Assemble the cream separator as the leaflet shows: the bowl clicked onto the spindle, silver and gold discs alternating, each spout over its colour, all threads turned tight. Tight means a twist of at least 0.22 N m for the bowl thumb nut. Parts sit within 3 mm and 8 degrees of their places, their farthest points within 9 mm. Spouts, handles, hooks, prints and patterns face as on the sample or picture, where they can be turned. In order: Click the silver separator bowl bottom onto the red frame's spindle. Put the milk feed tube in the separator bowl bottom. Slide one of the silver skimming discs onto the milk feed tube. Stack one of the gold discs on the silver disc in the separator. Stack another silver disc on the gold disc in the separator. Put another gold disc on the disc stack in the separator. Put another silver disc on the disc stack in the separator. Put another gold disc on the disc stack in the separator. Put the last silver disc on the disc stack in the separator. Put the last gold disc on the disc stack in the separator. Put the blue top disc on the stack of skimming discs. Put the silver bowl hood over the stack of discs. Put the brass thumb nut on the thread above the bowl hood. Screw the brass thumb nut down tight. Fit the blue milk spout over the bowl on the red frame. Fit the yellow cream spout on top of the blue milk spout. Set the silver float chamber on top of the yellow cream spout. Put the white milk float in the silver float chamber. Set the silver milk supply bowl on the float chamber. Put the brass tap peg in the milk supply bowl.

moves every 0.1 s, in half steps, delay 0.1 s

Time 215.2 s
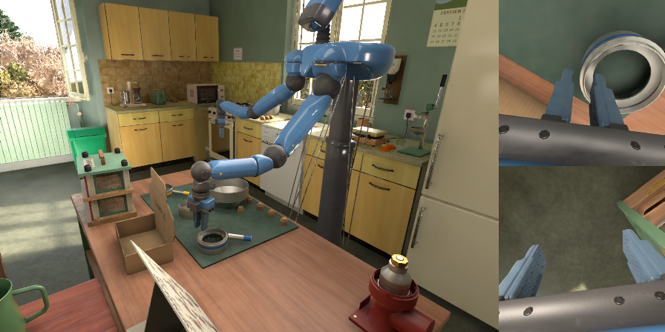C520 R449624775500600500515500401094e508569721 L455647494495600502586505450024e527585533

L500532500
L500522500500500500500
L500510500
hold
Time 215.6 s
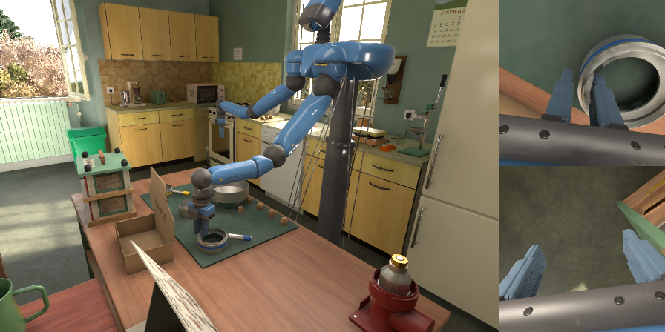C520 R449624775500600500515500401094e508569721 L455653494495600503586505450024e526584532

hold
L502498500500500500477
hold
hold
hold
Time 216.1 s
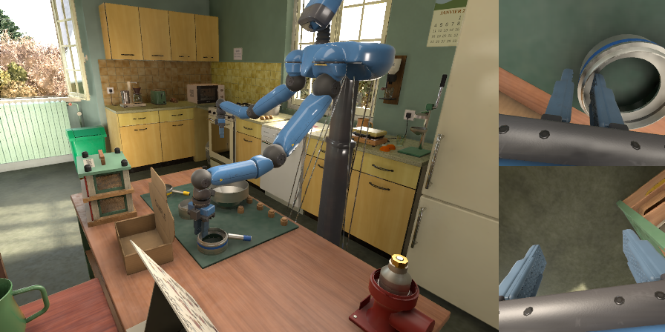C520 R450624775500600500515500401094e508569721 L455653494495600503586505450024e526584532

hold
hold
hold
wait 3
L511480491
